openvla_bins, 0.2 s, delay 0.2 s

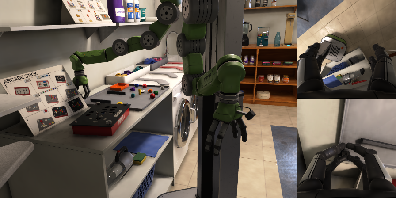R -424 -5 1590, 5 96 29, 99 0 -16, 0, tips 19 -9 145, 18 7 144, -18 8 144, -18 -7 144. L 266 150 840, 5 96 29, -81 21 -55, 126, tips 18 74 147, 18 -74 147, -18 -74 147, -18 74 147. Base. Camera 477, -5 -96 -29

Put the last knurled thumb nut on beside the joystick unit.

128 128 128 128 128 128 6 128 125 130 128 134 131 128 133 131 128 123 131 128 128 128 128 128 128 255 128 128 128 128 128 128 128 128 128 128 128 128 128 128 128
